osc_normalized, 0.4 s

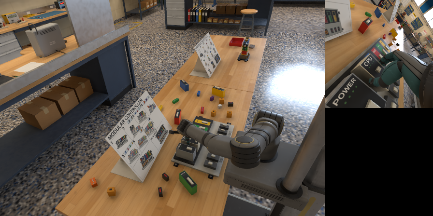R 394 4 78, 1 0 -100, 1 -100 0, 42, tips 12 12 104, 17 67 105, 3 67 104. Base. Camera 121 745 889, 40 -70 -60, -89 -45 -7

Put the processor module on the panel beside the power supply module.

[0.002, -0.003, -0.015, 0.000, 0.000, 0.000, 0.32, 0.011, 0.042, -0.024, 0.000, -0.025, -0.011, -0.002, -0.013, -0.006, 0.000, 0.000, 0.000]
